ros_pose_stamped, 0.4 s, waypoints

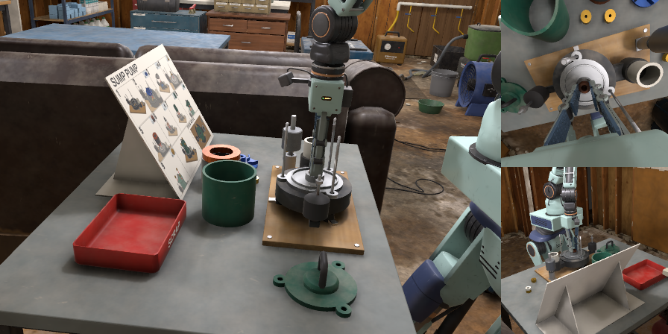R 333 -175 99, 0 0 -100, -18 -98 0, 24. Base. Camera 572 711 481, -10 -91 -40, -99 9 5
pose: {position: {x: 0.3331, y: -0.1750, z: 0.0991}, orientation: {x: 0.996, y: -0.093, z: 0.002, w: 0.002}}
gripper: {position: 0.0243}
base: {forward: 0.0000, left: 0.0000, turn_left: 0.000}

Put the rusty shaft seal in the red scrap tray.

pose: {position: {x: 0.3522, y: -0.1647, z: 0.2238}, orientation: {x: 0.996, y: -0.093, z: 0.003, w: 0.001}}
gripper: {position: 0.0160}
base: {forward: -0.0001, left: 0.0000, turn_left: 0.000}
